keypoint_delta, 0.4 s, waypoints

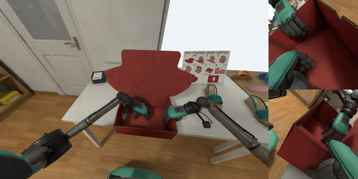R 216 539 276, -8 100 2, -99 -8 8, 5, tips 15 34 125, 21 54 123, 5 54 124, -12 56 120, -28 56 109. L 42 560 316, 1 100 1, -100 1 1, 57, tips 13 -11 124, 21 -83 125, 4 -83 125, -13 -83 121, -28 -85 109. Base. Head 7 39. Camera 1357, -1 69 73, 100 1 0

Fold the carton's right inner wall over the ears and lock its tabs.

R508523501482500496493498496t505536482i499490496m500494497r500499500l500499500 L500507500517500500485500500t499494500i500501500m501501500l500500500 B500500500
